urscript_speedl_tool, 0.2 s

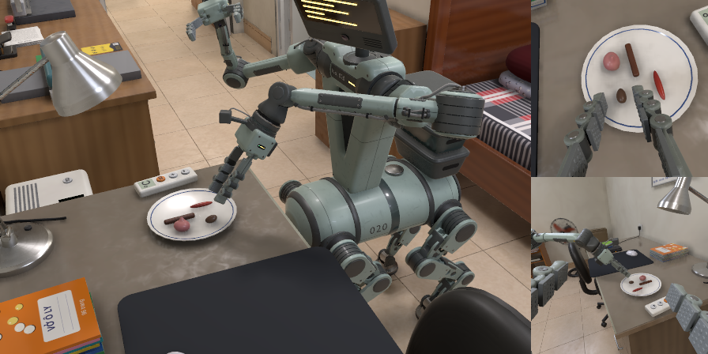R -151 449 1461, 7 7 -100, -94 33 -4, 116. L -126 668 1031, -59 78 -21, -33 0 94, 35. Camera 751, -2 53 85, 100 4 0

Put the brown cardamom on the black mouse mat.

speedl(in_tool([0.000, 0.000, 0.000, 0.00, 0.00, 0.00]), a=5) # right
rq_move(0) # right
speedl(in_tool([-0.002, 0.000, 0.002, 0.00, 0.00, 0.00]), a=5) # left
rq_move(186) # left
